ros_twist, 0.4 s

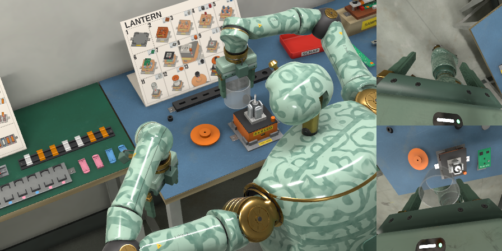R 488 -129 218, 0 0 -100, -33 -94 0, 81. L 350 298 218, 0 0 -100, 32 -95 0, 110. Base. Camera -483 888 1471, 54 -46 -71, -69 -72 -7

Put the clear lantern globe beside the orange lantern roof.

right_twist: {linear: {x: 0.049, y: 0.205, z: -0.147}, angular: {x: 0.00, y: 0.00, z: 0.00}}
right_gripper: {position: 0.077}
left_twist: {linear: {x: 0.000, y: 0.000, z: 0.000}, angular: {x: 0.00, y: 0.00, z: 0.00}}
left_gripper: {position: 0.110}
cmd_vel: {linear: {x: 0.000, y: 0.000}, angular: {z: 0.000}}
